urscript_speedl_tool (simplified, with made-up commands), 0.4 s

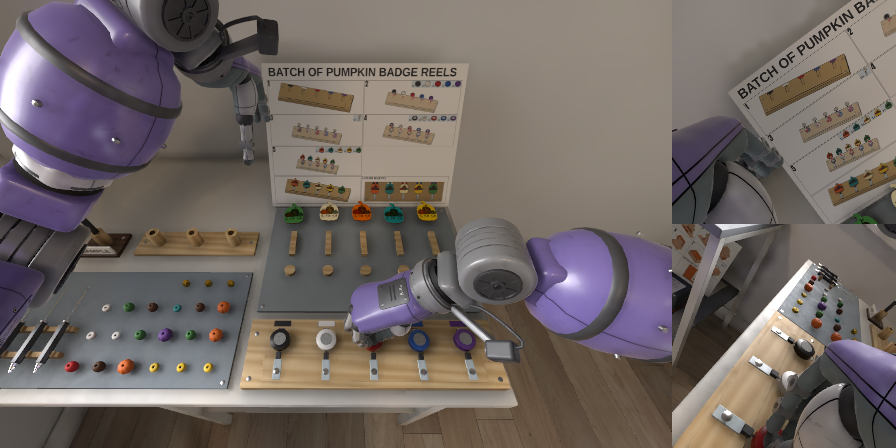R 58 439 142, 0 100 0, -100 0 0, 5, tips 14 36 124, 23 56 125, 7 56 125, -10 40 66. L -126 241 387, 0 100 -1, 0 -1 -100, 96, tips 15 12 123, 21 -106 124, 4 -106 125, -13 -107 122. Base. Head 0 50. Camera 477, 0 77 64, 100 0 0

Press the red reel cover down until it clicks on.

right: speedl(in_tool([0.000, -0.025, -0.037, 0.00, 0.00, 0.00]), a=5)
right: rq_move(241)
right: set_thumb([0.002, 0.000, 0.000])
right: set_index([0.000, 0.000, 0.000])
right: set_middle([0.000, 0.000, 0.000])
right: set_ring([0.000, 0.000, 0.000])
left: speedl(in_tool([0.000, 0.000, 0.000, 0.00, 0.00, 0.00]), a=5)
left: rq_move(0)
left: set_thumb([0.000, 0.000, 0.000])
left: set_index([0.000, 0.000, 0.000])
left: set_middle([0.000, 0.000, 0.000])
left: set_ring([0.000, 0.000, 0.000])
set_base([0.000, 0.000, 0.000])
set_head([0.00, 0.00])
